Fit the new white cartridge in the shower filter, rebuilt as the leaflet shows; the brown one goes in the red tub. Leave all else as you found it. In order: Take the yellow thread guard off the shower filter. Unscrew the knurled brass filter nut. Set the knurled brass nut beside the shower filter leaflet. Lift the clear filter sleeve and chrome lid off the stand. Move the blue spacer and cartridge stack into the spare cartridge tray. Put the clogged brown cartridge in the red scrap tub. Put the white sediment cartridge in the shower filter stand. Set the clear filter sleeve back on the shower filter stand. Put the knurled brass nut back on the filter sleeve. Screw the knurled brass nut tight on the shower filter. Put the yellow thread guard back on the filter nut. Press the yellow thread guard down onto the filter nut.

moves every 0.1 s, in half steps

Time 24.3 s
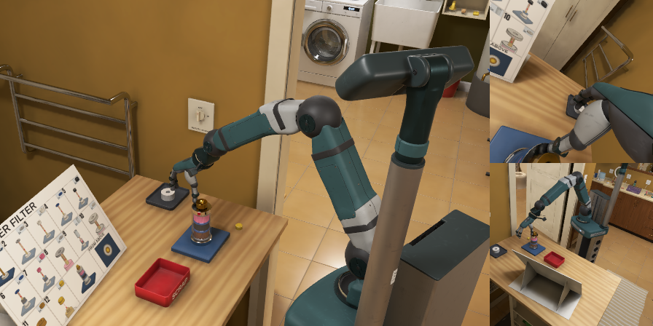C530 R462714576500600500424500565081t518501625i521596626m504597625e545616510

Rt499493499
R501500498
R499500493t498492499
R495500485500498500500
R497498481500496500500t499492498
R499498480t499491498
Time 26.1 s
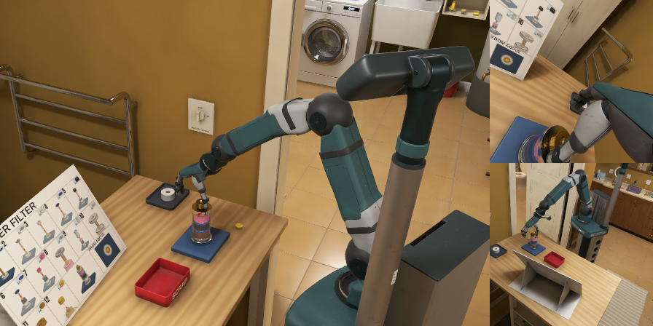C530 R468714569500600500424500564092t514490622i521596626m504597625e549613506

R512500513500502500500t496509501
R509500516500502500500t497509501
R503500519500502500500t497508501
R500500522500502500500t499508501
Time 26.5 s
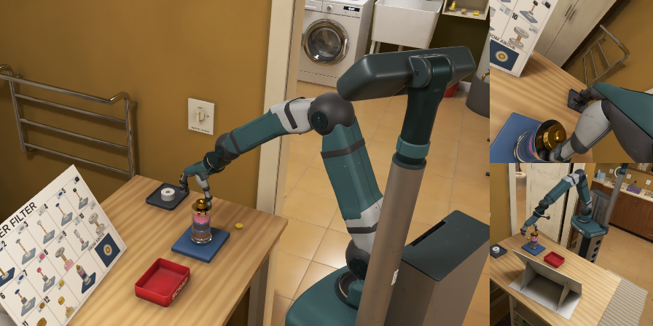C530 R471713571500600500425501566087t511494623i521596626m504597625e550613507

R496500520500502500500t501508501
R494500519t503507501
R491498518502502501500t505507501
R490500515t506506502
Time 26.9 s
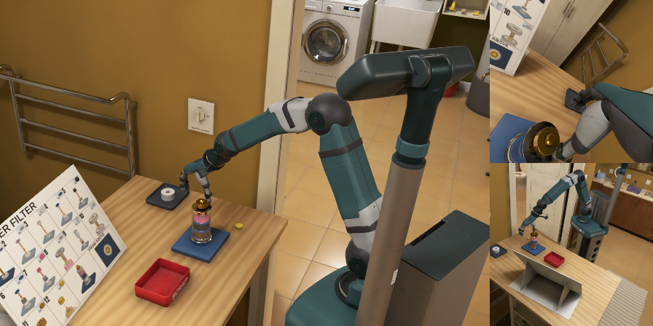C530 R470714575501600500426501567084t509498623i521596626m504597625e549614508

R486500514t507505502
R485500511500500500500t508504502
R484500507t508503501
R484500502t508501501
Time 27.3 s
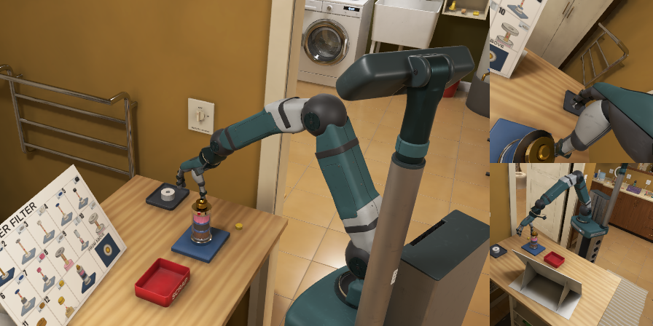C530 R467713577501600500425500567080t513502625i521596626m504597625e547615510

R484500498500498500500t508500500
R483500495t507498500
R486500492500498500500t507496499
R488500491500498500500t503495499
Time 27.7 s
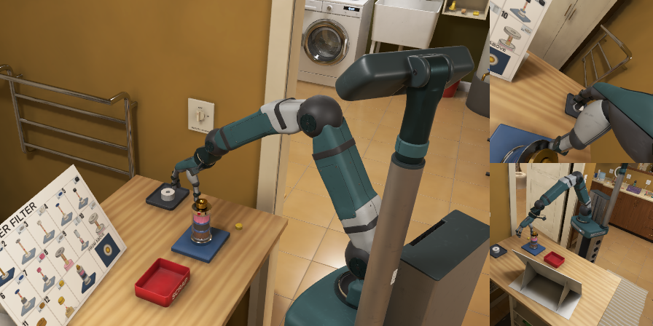C530 R463713576501600500424501565079t519503625i521596626m504597625e545616510

R490498487500498500500t501494499
R491498486500498500500t500494499
R494500483502496501500t498494499
R497500481t498494499
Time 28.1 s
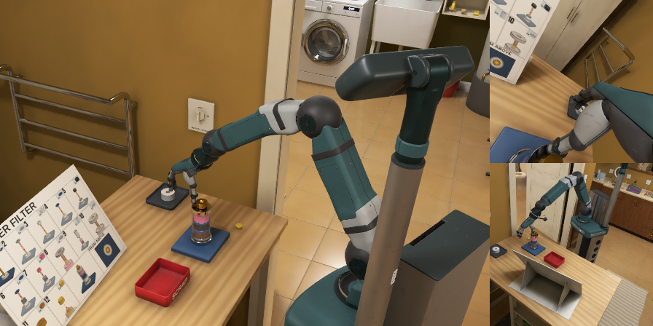C530 R461713573500600500423500563081t519501625i521596626m504597625e545616509

R501500481500498500500t498494499
R506500481t498493499
R509500482t497492499
R512500486500500500500
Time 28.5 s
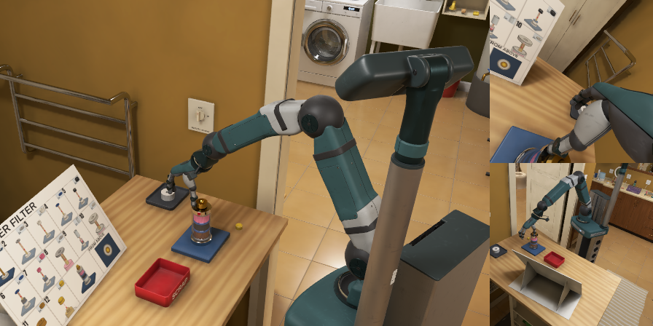C530 R462713570500600500422500563082t519500625i521596626m504597625e546615508

R513500488t495492499
R517500490t494493499
R518500492t493494498
R519498497t492496498
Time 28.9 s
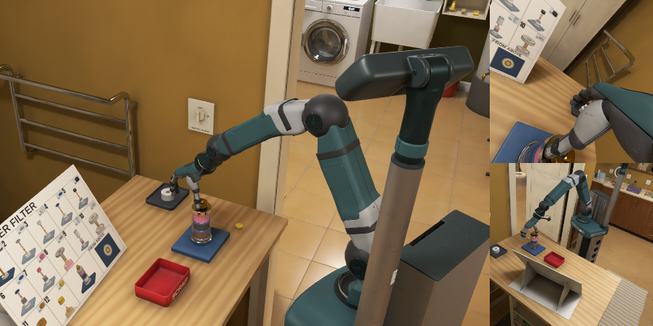C530 R464713568500600500422500563086t520495625i521596626m504597625e548613506

R516500502500502500500t491498498
R517500505t490500499
R516498509500502500500t491502500
R513498510500502500500t492504500
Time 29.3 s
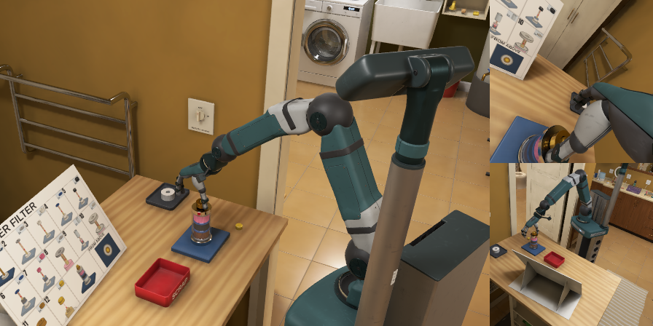C530 R469713569500600500424500565091t515491623i521596626m504597625e550612506

R505498509t493506501
Rt495507501
Rt497508501
Rt499510502
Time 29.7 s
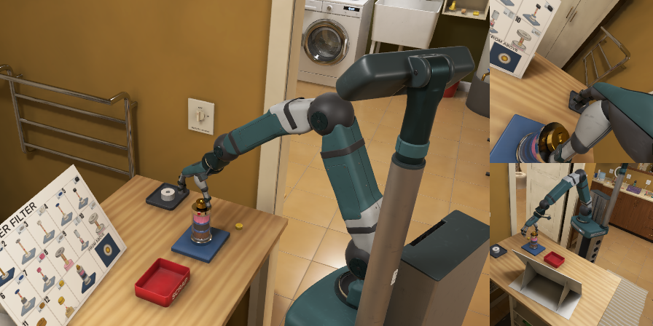C530 R470713569500600500424500565090t510491623i521596626m504597625e550612506

Rt500510502
R500500506500500500500t501511502
R502500512500502500500t502512502
R504498517t502512502
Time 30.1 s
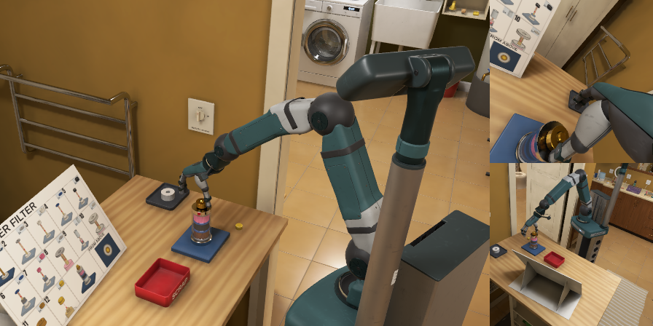C530 R470713570500600500424500566089t512493623i521596626m504597625e550612506

R503498520500502500500t503513502
R498500521500502500500t503513502
R496500522500502500500t504513502
R492498520t505513502
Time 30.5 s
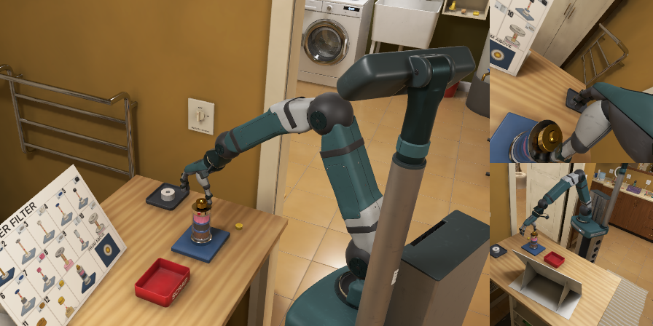C530 R471713574501600500425501567086t510496624i521596626m504597625e550613508

R488498519500502500500t507513502
R487500516t508510502
R487500512t509507501
R486500509t509502501
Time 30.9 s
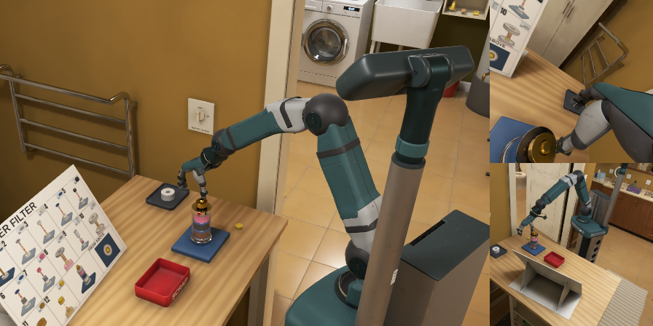C530 R468713576501600500426501567075t513507625i521596626m504597625e548615509

R485500505501500503500t508499500
R485500500t505495500
R486498499500498500500t502493499
R484498496t501492499
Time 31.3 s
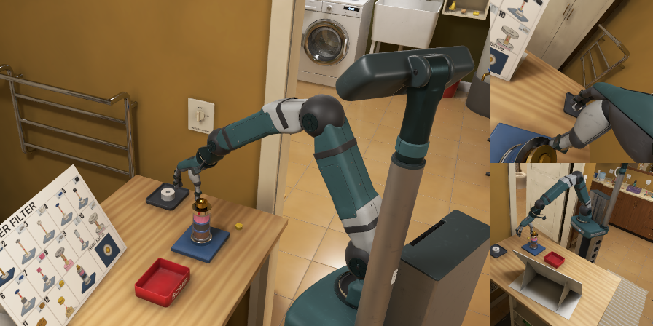C530 R465713577500600500425500566077t520505626i521596626m504597625e546616510

R486500492500496500500t499492499
R487500488t498493499
R491500486500496500500t498494499
R494500483t498494499
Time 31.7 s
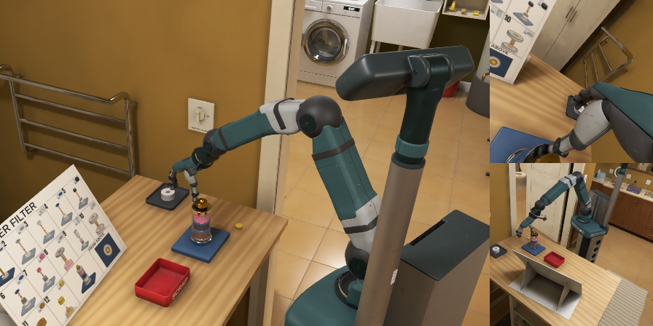C530 R462713575500600500423500564081t517500625i521596626m504597625e545616510

R497500481500498500500t499493499
R499500480500498500500
R504500480500498500500t501491498
R509500482t501490498
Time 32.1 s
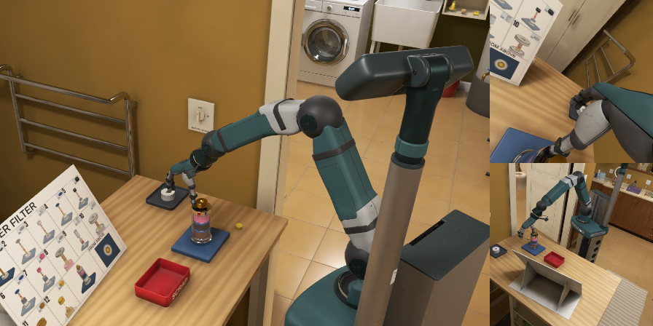C530 R461713571500600500422500563080t516502625i521596626m504597625e545615508

R513500484t499489498
R514500486t497489498
R515500489t495491498
R516500491t494493498
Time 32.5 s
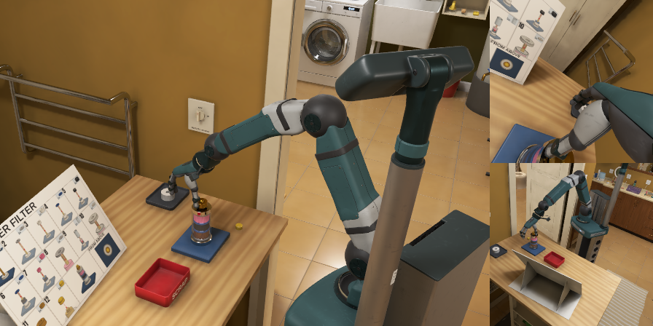C530 R463713568500600500422500563087t520495624i521596626m504597625e547614507

R517500494t493495498
R518498499t492497499
R518498503500502500500t492500499
R517498507t492503500
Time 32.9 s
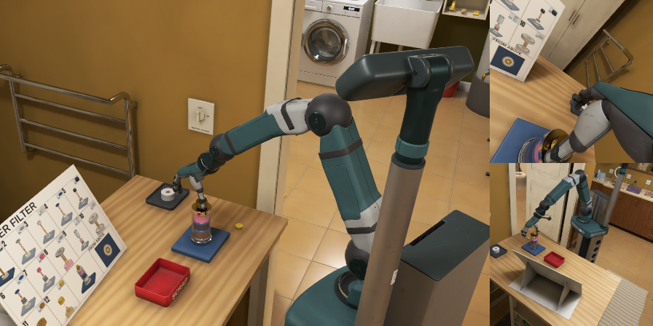C530 R467713568500600500423500564092t517490623i521596626m504597625e549613506

R515500510500502500500t493505500
R513500512500502500500t494507501
R509498514500504500500t494508501
R506498517t496509501
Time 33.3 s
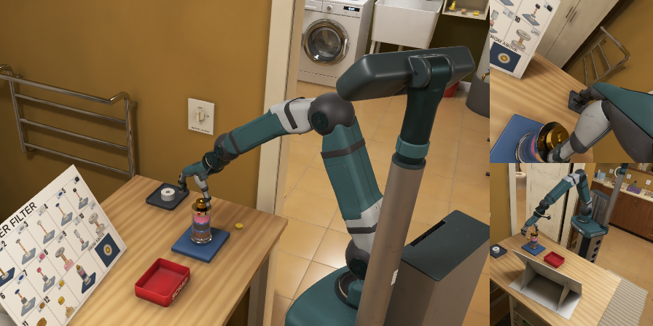C530 R470713570500600500425500566090t513492623i521596626m504597625e550612506

R503500520500502500500t497509501
R500500522500502500500t500509501
R496500520500502500500t502508501
R493498517500502500500t504508502
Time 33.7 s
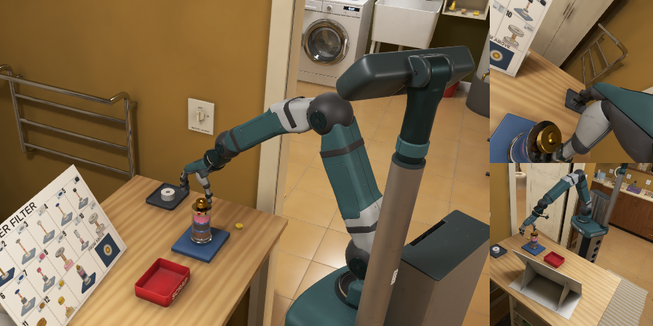C530 R471713574500600500426500567085t509497623i521596626m504597625e550613507

R491498516t506507502
R488500514t507506502
R486500514t508504501
R486500509t508503501
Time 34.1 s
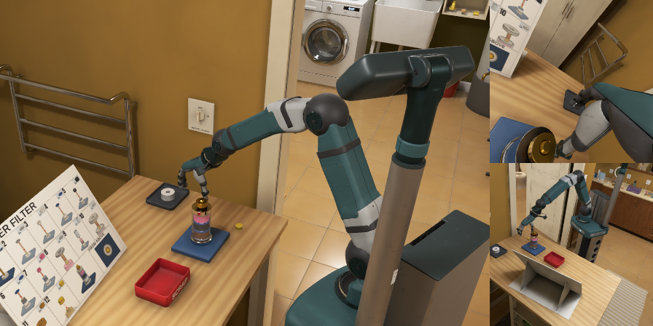C530 R468713577500600500426500567080t511501625i521596626m504597625e548615509

R485500505500500500500t508501501
R485500500500498500500t507498500
R484500498t506496500
R485500494500498500500t506495500
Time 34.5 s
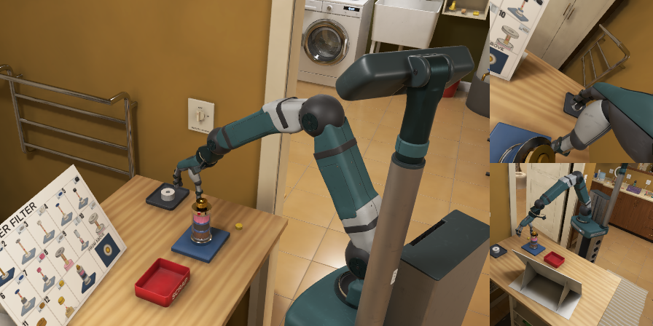C530 R465713577501600500425501566078t515504625i521596626m504597625e546616510

R487500490500498500500t503495499
R490498492500498500500t502494499
Rt501494499
Rt499494499
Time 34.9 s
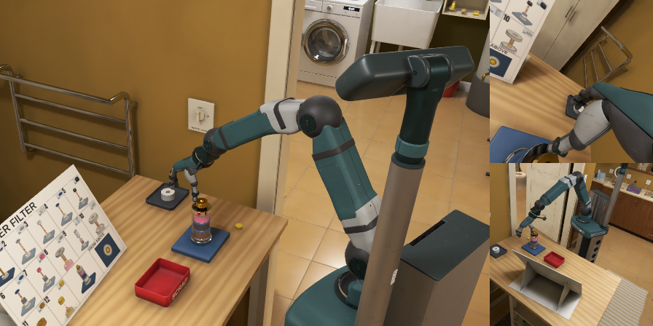C530 R462713576500600500424501565082t519500625i521596626m504597625e545616510

hold
R501500498t498494499
R500500496t497494499
R496500488500498500500t496493499
R496500483500496500500
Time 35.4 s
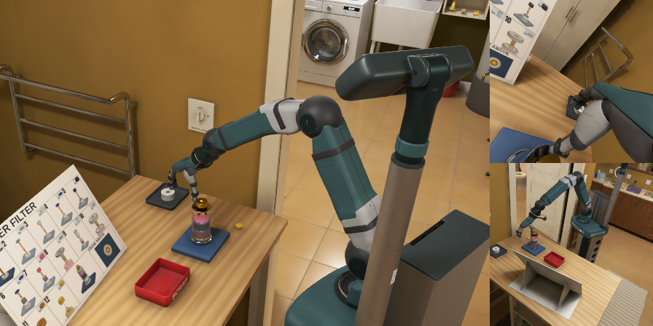C530 R462713574500600500423500564081t514500625i521596626m504597625e545616510

R497500481t498492498
R499500480500498500500
R504500480500498500500t502489498
R510500480500498500500t502488498
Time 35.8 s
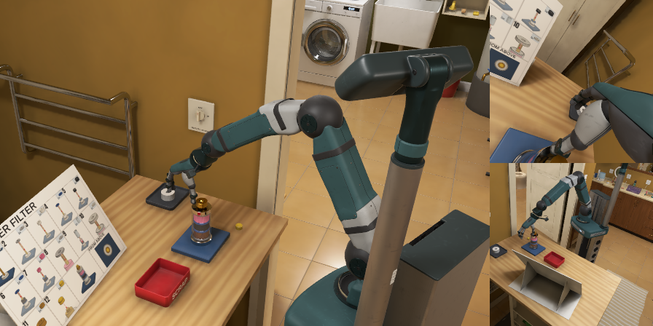C530 R461713571500600500422500563079t514502625i521596626m504597625e545615508

R514500482
R517500485t498488497
R515500489t495490497
R516500491t494493498
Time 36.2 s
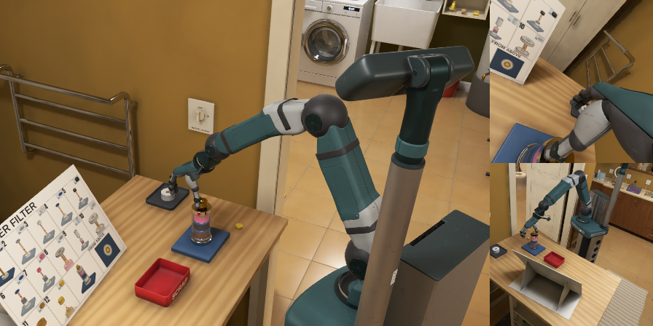C530 R464713568500600500422500563090t519492623i521596626m504597625e547614506

R517500494t493496499
R518498499500502500500t493500499
R516500504t494504500
R515500506500502500500t495506500
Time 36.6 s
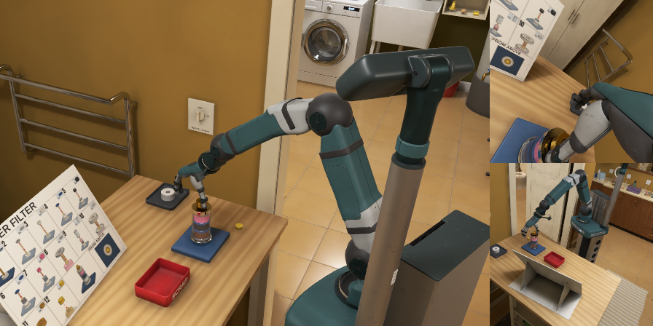C530 R467713568500600500423500564092t516490622i521596626m504597625e549613505

R515498510500502500500t495507501
R514498514500502500500t495508501
R509500514500502500500t497508501
R504502517500502500500t499507501
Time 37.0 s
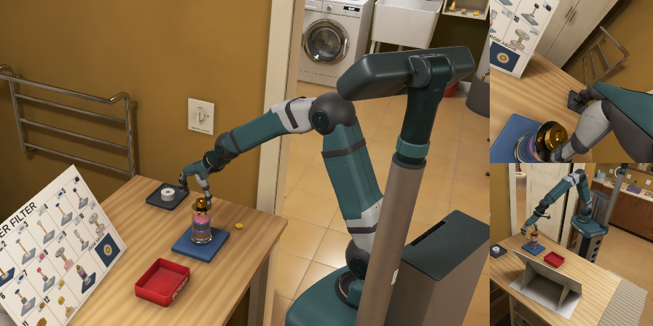C530 R471712571500600500424500566087t510495623i521596626m504597625e551612506

R501502518500504500500t502506501
R499500519t504506501
R496500520500502500500t506505501
R494500519500502500500t508505501
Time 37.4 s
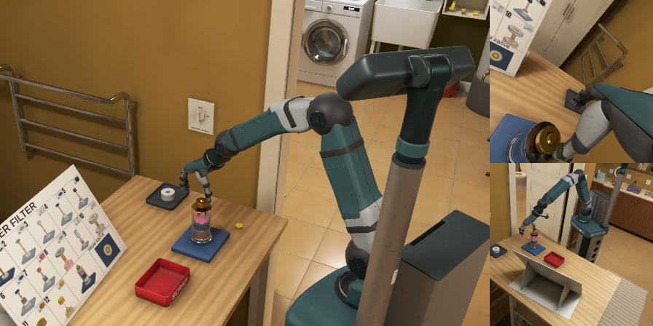C530 R470713574501600500426500567083t509499623i521596626m504597625e550613507

R491500516t509504501
R498500516500502500500t509503502
R510500519500504500500t509501501
R525500508500506500500t508500501
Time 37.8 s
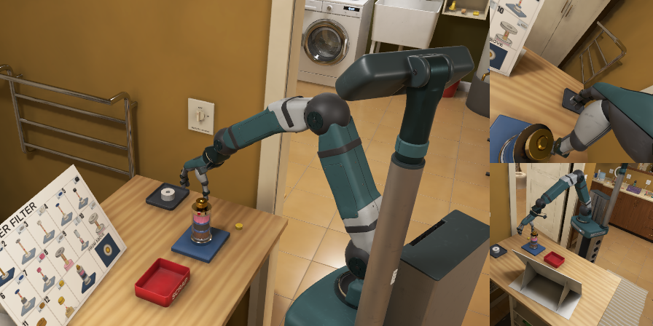C530 R471713577501600500427501568080t517502625i521596626m504597625e549614509

R538500487t505499500
R534500464500500500500t499497500
R520500450500496500500t496496500
R506502448500492500500
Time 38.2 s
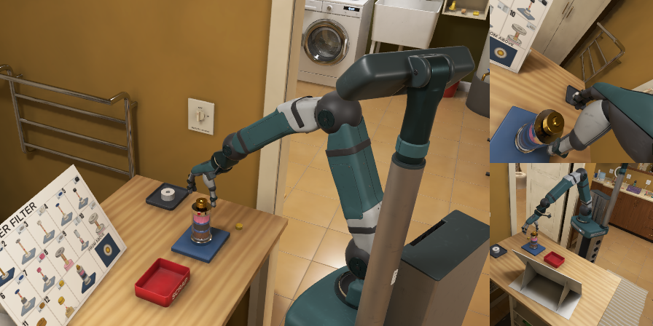C530 R476713569500600500426500567083t517498625i521596626m504597625e554611504

R498502456500492500500
R496502468
R495500485500498500500t499500500
hold
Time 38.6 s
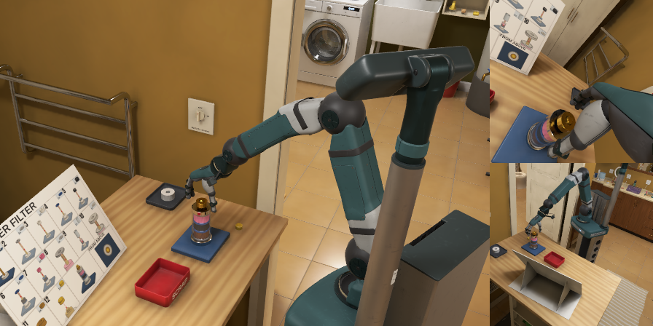C530 R476713564500600500424500565084t516497625i521596626m504597625e555609502

hold
hold
Rt500510500i500489500m500488500
hold
Rt500509499i500489499m500488500
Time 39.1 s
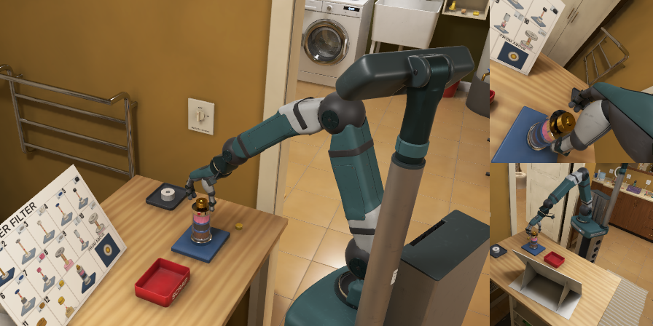C530 R476713564500600500424500565066t516506625i521587626m504586625e555609502

Rt500508499i500489500m500488500
Rt500509500i500488500m500488500
Rt500511500i500488500m500488500
Rt500511500i500488500m500488500
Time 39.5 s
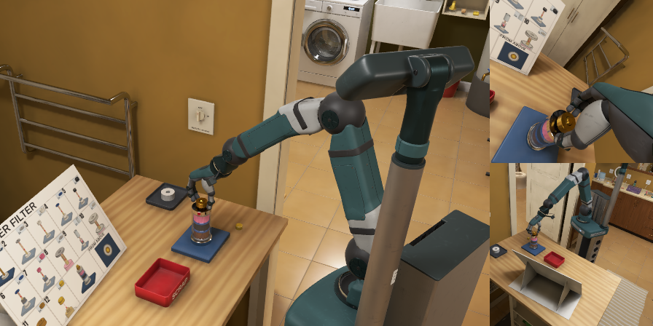C530 R476713564500600500424500565045t515514625i521575625m504574625e555609502

Rt500510500i500488500m500489500
Rt500510500i500495500m500495500
Rt500510500i500498500m500496500
Rt500503499i500496499m500499499
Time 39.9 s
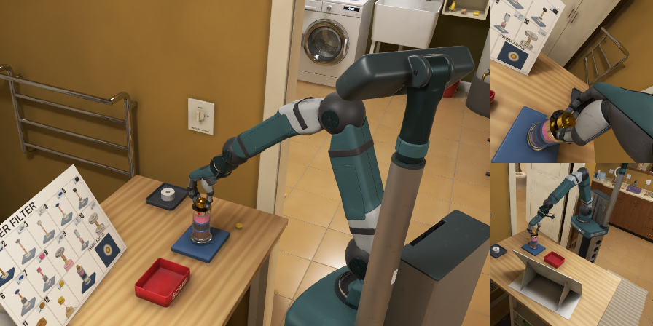C530 R476713564500600500424500565029t515523625i521568626m504566626e555609502

Rt501508497i500490497m500496498
Rt501511497i500488497m500495498
Rt501509498i500492498m500497499
Rt501512498i499490498m500495499
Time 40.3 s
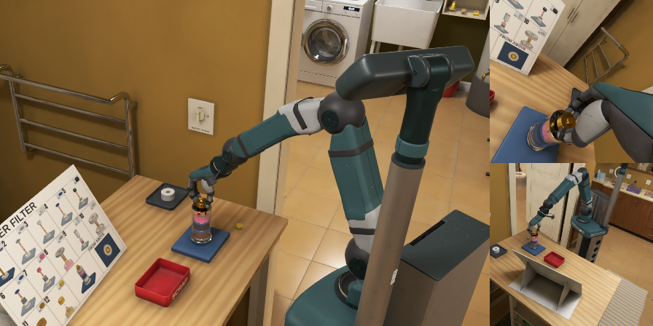C530 R476713564500600500424500565027t515523624i521566625m504565625e555609502

hold
hold
hold
hold
R503498499
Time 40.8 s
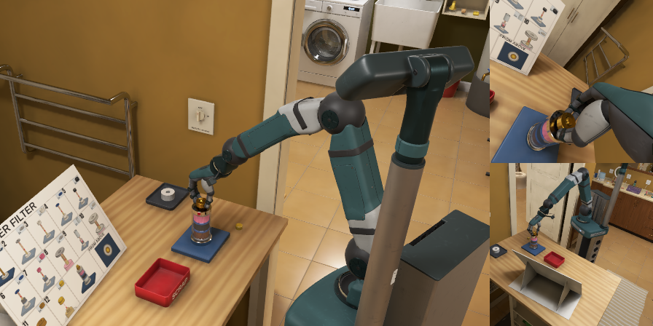C530 R476713564500600500424500565027t515523624i521565626m504564625e555609502

R503496499
Rt501513497
R500496500t501514496i500488496m500495498
R500496500t501516496i500487496m500494498
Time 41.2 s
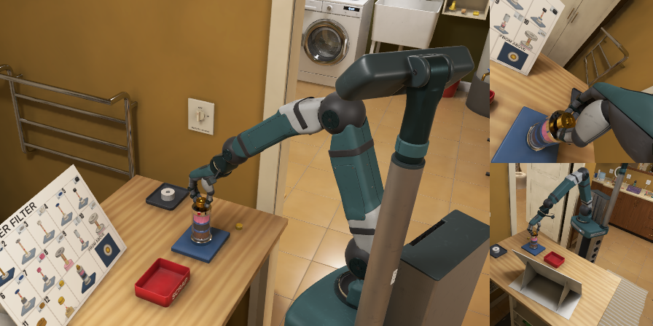C530 R476712564500600500424500565027t515523624i521565626m504564625e555609501

R501496498
R501496498t502517496
R501494498
R502480501
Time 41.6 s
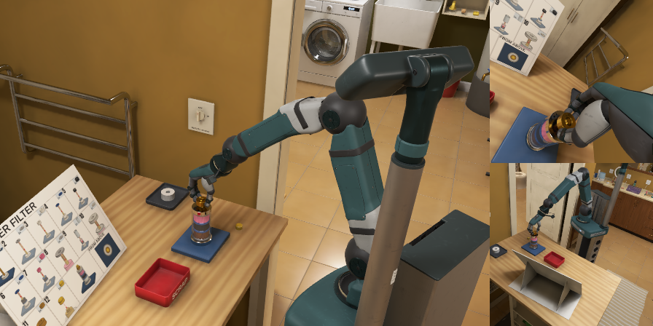C530 R476711564500600500424500565026t515523624i522565626m504564625e555609501

R500466500
R490458498500498500500
R474460500500496500500
R444488501500494500500
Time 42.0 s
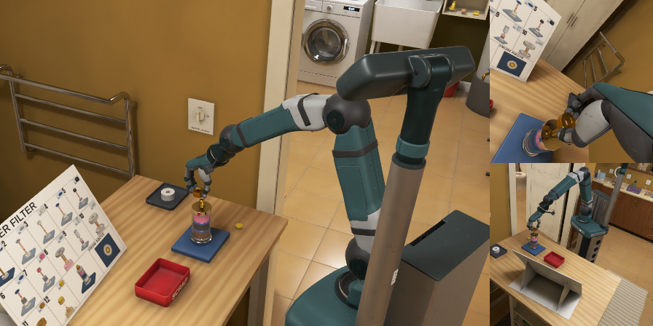C530 R473704564500600500423500564026t515523624i522565626m504563625e557608499

R418522501500490500500
R407546501500488500500
R407554501500490500500
R412560499499492502500
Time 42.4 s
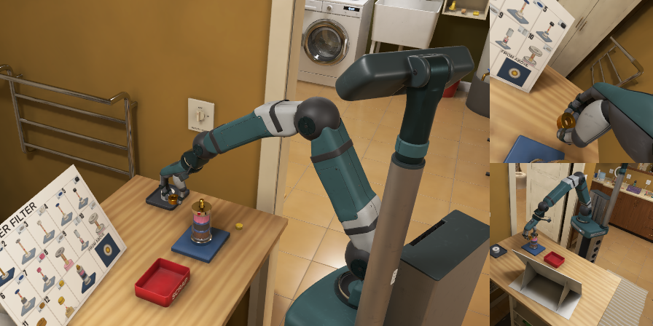C530 R453713565501600500418501557026t515523624i522565626m504563625e543616507

R416566499499492502500
R421572499502492501500
R426578501501492503500
R435586500501494503500
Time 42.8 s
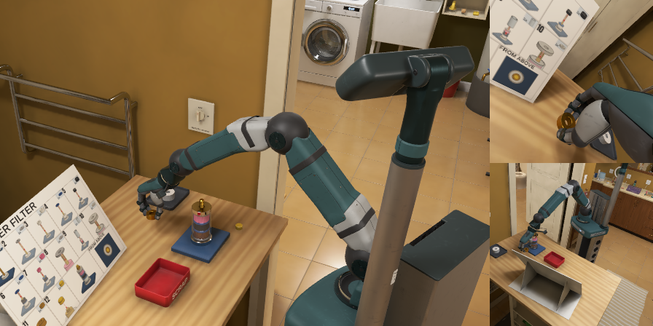C530 R436729565501600500415501553026t515523624i522565626m504563625e528629513

R449590499
R468588500501498503500
R485580500
R494560498
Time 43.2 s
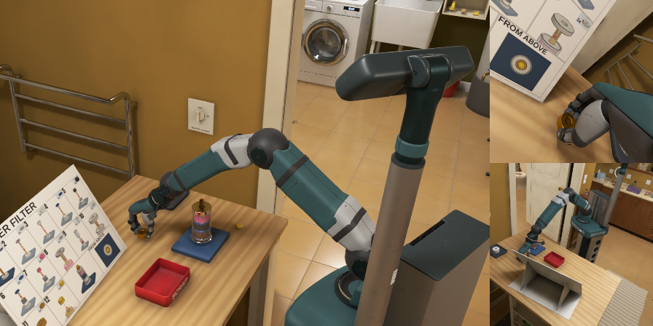C530 R430747565500600500414501551026t515523624i522565626m504563625e519641517

R499538497500500500500
hold
R502504501
hold
hold
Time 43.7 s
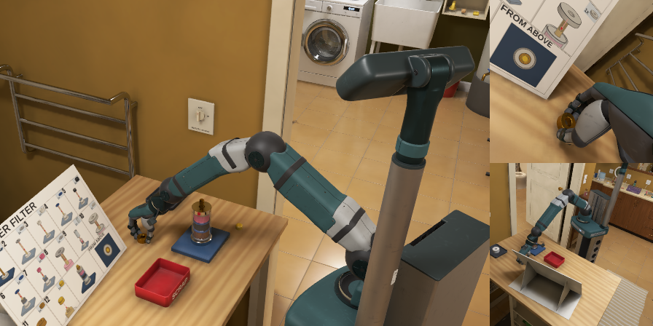C530 R430750565500600500414500551026t515523624i522565625m504563625e517644518

R500500500500500500500
hold
hold
hold
R500500500
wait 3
Rt502512498i499491498m501496499
R502502501t501504500i500497500m500499500
R502504501t500499500i500501500m500501500
Rt500497500i500504500m499504500
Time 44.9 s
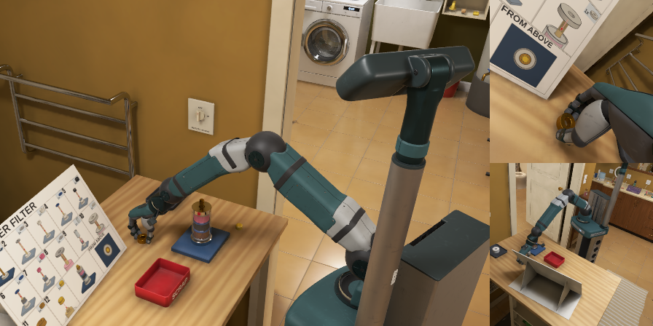C530 R430750565500600500414500551028t516521625i522565626m504564626e517644518

Rt500496500i500507500m500507500
Rt500483499i500522499m500521499
Rt500468498i499538497m500526500
Rt500463495i499544494m500534499
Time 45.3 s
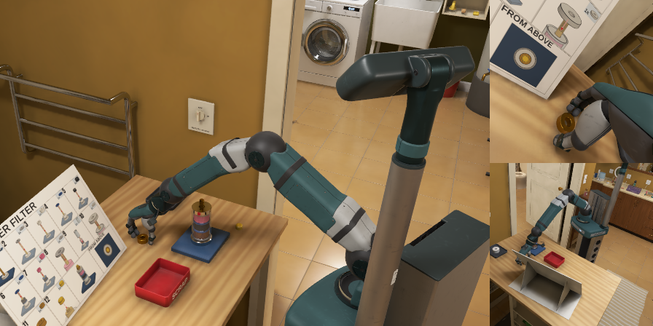C530 R430750565500600500414500551062t515506625i521585625m504581625e517644518

Rt500480498i499532493m501530498
Rt500497500i500505500m501525497
Rt500506502i500492504m501515497
Rt500506502i500489505m500501500
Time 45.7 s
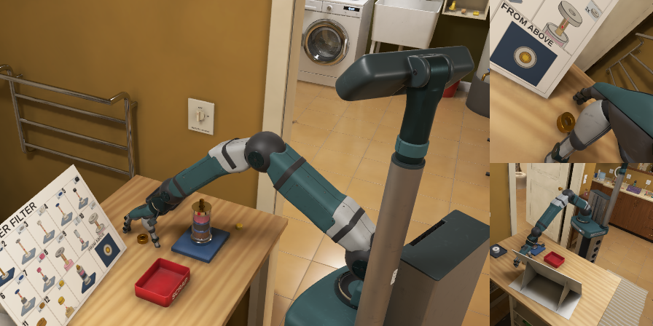C530 R430750565500600500414500551096t515488623i521609623m505613623e517644518

R500494500m500492502
R502474501m500489502
R503448499
R509418495m500496501
